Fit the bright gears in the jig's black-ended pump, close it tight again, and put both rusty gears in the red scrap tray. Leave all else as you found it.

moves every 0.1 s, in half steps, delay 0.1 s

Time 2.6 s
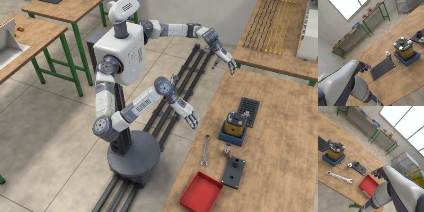C546 R523751472500600500591500458096t515488623i521606624m504606625r487607622l472604602e434741451 L586764578500600500409500542096t515512623i521394624m504394625r487393622l472396602e549749663

hold
B500501504
B500502514
B500505527
B500507541
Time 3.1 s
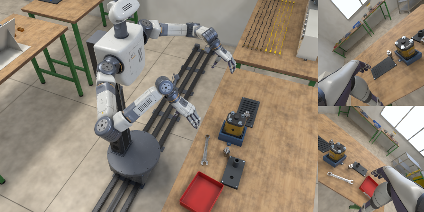C546 R526751474500600500592500460096t515488623i521606624m504606625r487607622l472604602e436741452 L586763582500600500408500540096t515512623i521394624m504394625r487393622l472396602e548749665

B500510553
B501512564
B502513571
B502513576
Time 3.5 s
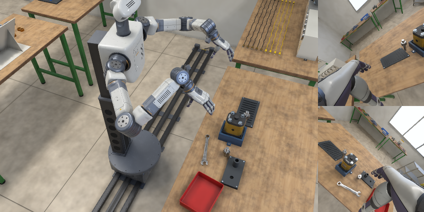C546 R543751491500600500596500473096t515488623i521606624m504606625r487607622l472604602e458741457 L588763607500600500404500527096t515512623i521394624m504394625r487393622l472396602e538749685

B503514578
B504514577
B504513573
B504511567
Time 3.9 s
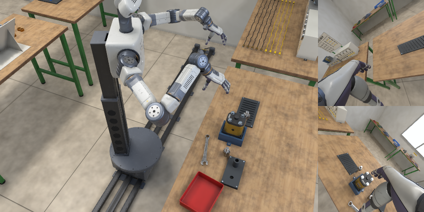C546 R566751525500600500600500495096t515488623i521606624m504606625r487607622l472604602e491741472 L585764647500600500400500505096t515512623i521394624m504394625r487393622l472396602e518749712

B504509558
B504507548
B504505536
B502504523
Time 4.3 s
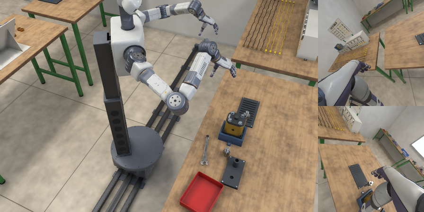C546 R581751555500600500599500514096t515488623i521606624m504606625r487607622l472604602e515741488 L576764679500600500401500486096t515512623i521394624m504394625r487393622l472396602e499749729

hold
hold
hold
hold
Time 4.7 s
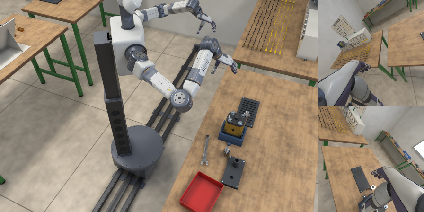C546 R582751560500600500599500517096t515488623i521606624m504606625r487607622l472604602e520741492 L574764683500600500401500483096t515512623i521394624m504394625r487393622l472396602e494749732

hold
hold
hold
hold
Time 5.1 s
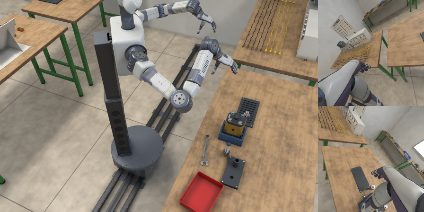C546 R582751560500600500599500517096t515488623i521606624m504606625r487607622l472604602e520741492 L574764683500600500401500483096t515512623i521394624m504394625r487393622l472396602e495749732

hold
hold
hold
hold
R500500503
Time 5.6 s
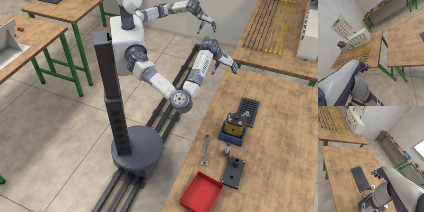C546 R582751560500600500599500517096t515488623i521606624m504606625r487607622l472604602e520741492 L574764683500600500401500483096t515512623i521394624m504394625r487393622l472396602e495749732

R498502507504500502500
R498506515510500505500
R496510522514500506500e499500499
R494512532519500509500e497496497
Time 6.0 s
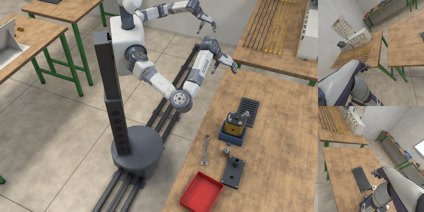C546 R582751561499600503599501517096t515488623i521606624m504606625r487607622l472604602e520742492 L574764683500600500401500483096t515512623i521394624m504394625r487393622l472396602e495749732

R491512538524500511500e496492496
R490514545529500514500e496496496
R487514550535502517500e496496496
R485512557542506522500e496496496
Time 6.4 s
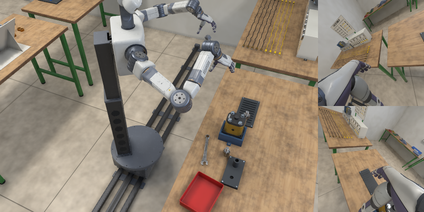C546 R580754569491598518598505518096t515488623i521606624m504606625r487607622l472604602e520741492 L574764683500600500401500483096t515512623i521394624m504394625r487393622l472396602e494749732

R483508562546508526500e496496496
R480504564550512530500e495496494
R479498566552514536500e495496494
R482492566558520542500e493494493
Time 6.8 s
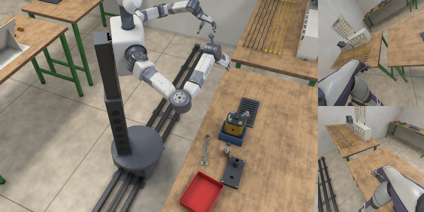C546 R576755582477586546597517516096t515488623i521606624m504606625r487607622l472604602e519740491 L574764683500600500401500483096t515512623i521394624m504394625r487393622l472396602e495749732

R487484563562524549500e493494493
R496476555564530555500e492494491
R508470547567534561500e493494493
R521464538569540567500e493498495
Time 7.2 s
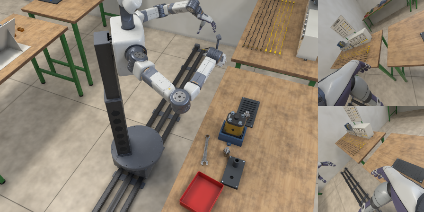C546 R573751596465550580590542513096t515488623i521606624m504606625r487607622l472604602e518739490 L574764683500600500401500483096t515512623i521394624m504394625r487393622l472396602e495749732

R536458527572546572500e494498497
R553458514573552579500e493490493
R570464496574556584500e496492496
R586466481577558590500e500486497
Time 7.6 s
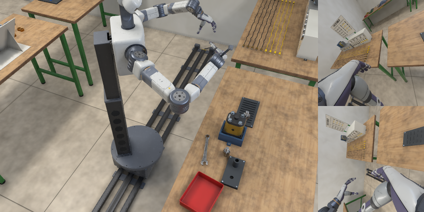C546 R580741603483492598565574518096t515488623i521606624m504606625r487607622l472604602e517738489 L574764683500600500401500483096t515512623i521394624m504394625r487393622l472396602e494749732

R595476464580560593500e501484499
R598490450581562594500
R596502439582562593500
R589516432584562588500
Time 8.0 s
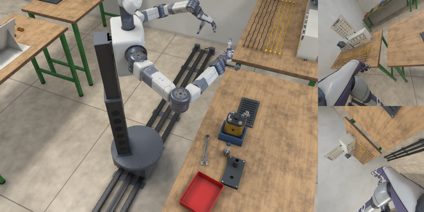C546 R600734596541449576525586544096t515488623i521606624m504606625r487607622l472604602e518735489 L574764683500600500401500483096t515512623i521394624m504394625r487393622l472396602e495749732

R580526424583562584500e510480507
R568538421583560578500e510472507 Le499496501
R556546416585562571500e512470508
R543556411585566566500e511474509 Le500502500
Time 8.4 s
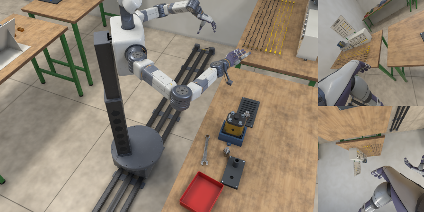C546 R619739579590462518508558581096t515488623i521606624m504606625r487607622l472604602e519731490 L574763683500600500401500483096t515512623i521394624m504394625r487393622l472396602e495749732

R529558408587570562500e510472507 Le500498500
R515564404585572555500e508472509
R501566404582576544500e508472509
R489566402579580536500e507474507
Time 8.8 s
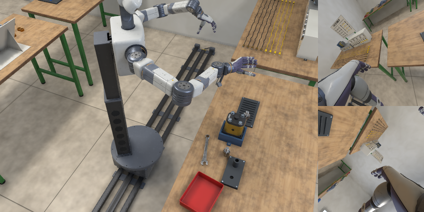C546 R625753559593508464535512593096t515488623i521606624m504606625r487607622l472604602e521726492 L574764683500600500401500483096t515512623i521394624m504394625r487393622l472396602e495749732

R476562403575584529500e508470512
R467558405573588523500e508470512
R461550408566590515500e507474510
R457540415561590507500e507472510
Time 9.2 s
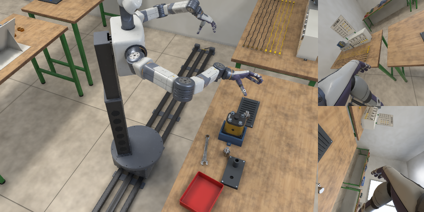C546 R620768538556553436580483557096t515488623i521606624m504606625r487607622l472604602e522721493 L574764683500600500401500483096t515512623i521394624m504394625r487393622l472396602e495749732

R455534419555590501500e507478510
R455528427551588496500e507478510
R455522433548590494500e505474512
R459514443543588490500e507474513
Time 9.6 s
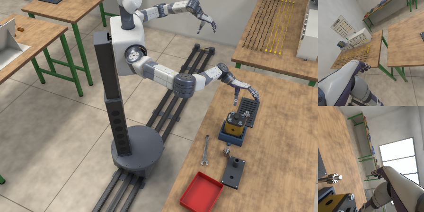C546 R610776521516579441596474491096t515488623i521606624m504606625r487607622l472604602e523717495 L574764683500600500401500483096t515512623i521394624m504394625r487393622l472396602e495749732

R464508452537586487500e505480512
R466504460533582486500e509484513
R470500468530580483500e509486513
R471496475528576483500e505480512
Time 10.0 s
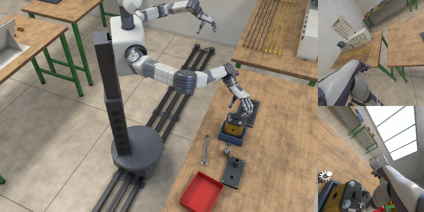C546 R601779512494592462571477433096t515488623i521606624m504606625r487607622l472604602e524712497 L574764683500600500401500483096t515512623i521394624m504394625r487393622l472396602e495749732

R477494481525572483500e507482513
R479490486520568484500e505484512
R481490491518564487500e507490510
R483490494516560488500e505492509
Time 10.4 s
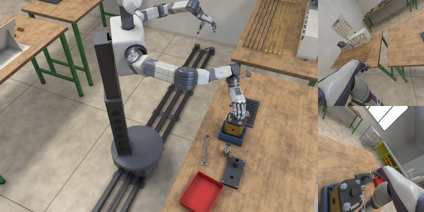C546 R596778508492598481532484407096t515488623i521606624m504606625r487607622l472604602e525709499 L574764683500600500401500483096t515512623i521394624m504394625r487393622l472396602e495749732

R485490495512554489500e505492509
R486488497510550491500e502488509
R487488498509544492500e504492507
R489488500507538493500e503492506
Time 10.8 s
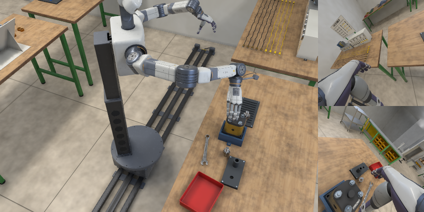C546 R593776507495600493492493401096t515488623i521606624m504606625r487607622l472604602e526707500 L574764683500600500401500483096t515512623i521394624m504394625r487393622l472396602e495749732

R490490501504530496500e503494506
R493492501503526497500e503494506
R496494501503520497500e501496504
R496496501503514497500
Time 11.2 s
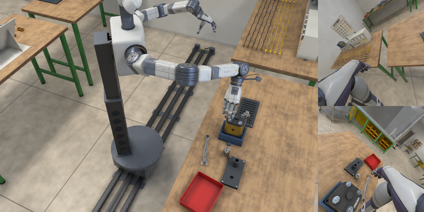C546 R590774508499600499465499406096t515488623i521606624m504606625r487607622l472604602e526706501 L574764683500600500401500483096t515512623i521394624m504394625r487393622l472396602e495749732

R497496500501508499500
hold
hold
hold
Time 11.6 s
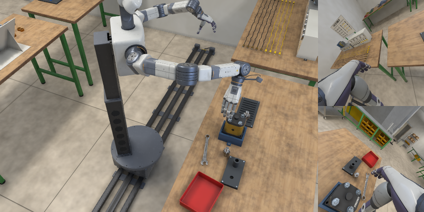C546 R590773508500600500458500409096t515488623i521606624m504606625r487607622l472604602e526706502 L574764683500600500401500483096t515512623i521394624m504394625r487393622l472396602e495749732

hold
Ri499500500m500495500r500499500
Ri497500500m500471496r500482501l500494503
Ri496500500m501447477r501452490l503467507
Ri496500500m502449460r502439461l507441489
Ri497500500m502471457r502459450l507445459
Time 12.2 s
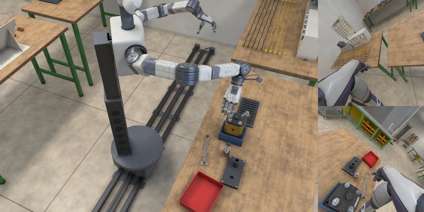C546 R590773508500600500459500409086t515488623i518606624m504573618r488582621l473592607e526706502 L574764683500600500401500483096t515512623i521394624m504394625r487393622l472396602e495749732

Rm501491473r501485464l502473455
Rm500499490r501498482l500496472
Rm500499497l501501493
R500504500t500504501i500495501r500500495l501500496
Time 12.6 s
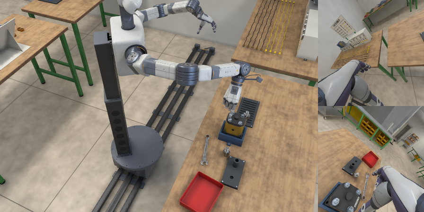C546 R590773508500600500459500409071t515488623i515604624m506544576r490540571l478539563e526706502 L574764683500600500401500483096t515512623i521394624m504394625r487393622l472396602e495749732

R500522500t500512501i500488501
R500544500t500514501i500488500
R500556500t500513500i500492499
R500554500t500512500i500490499
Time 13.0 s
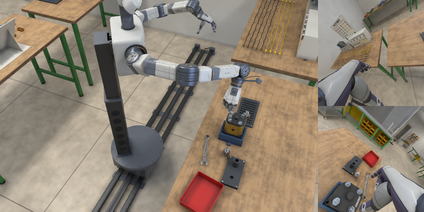C546 R590776508500600500459500409057t515496624i515594626m506543575r490540566l479539560e527707502 L574764683500600500401500483096t515512623i521394624m504394625r487393622l472396602e495749732

R500540500t500513500i500487500
R499524501t500513500i500487500e506522497
R499508501t500511500i500488500
Rt500509500i500488500
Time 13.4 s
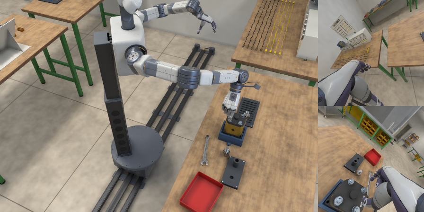C546 R590786508500600500459500409031t515515624i515578625m506543575r490540566l479539560e528712502 L574764683500600500401500483096t515512623i521394624m504394625r487393622l472396602e495749732

Rt500508500i500496500
Rt500502500i500496500
Rt500503500
Rt500501500
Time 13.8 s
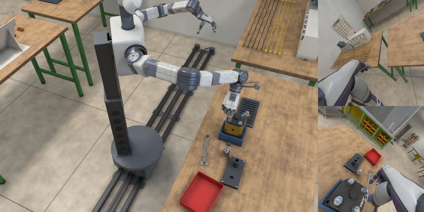C546 R590786508500600500459500409017t515524625i516569625m506543574r490540566l479539560e528712501 L574764683500600500401500483096t515512623i521394624m504394625r487393622l472396602e495749732

Rt500507499i500494499m500500498r500500499l500500499
Rt500502500i500498500m500501500r501500500l500501500
Rt500507499i500494499m500500499r500500499l500500499
Rt500499500i500502500m500500501r500500501l500500501
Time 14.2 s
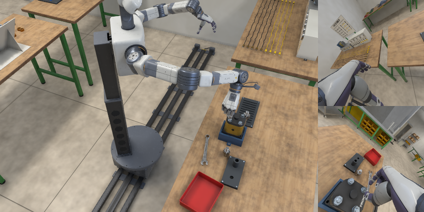C546 R590786508500600500459500409010t515528624i516564625m506543573r490540565l479539559e528712501 L574764683500600500401500483096t515512623i521394624m504394625r487393622l472396602e495749732

hold
R500508500i499503501
R500520500
R501532499
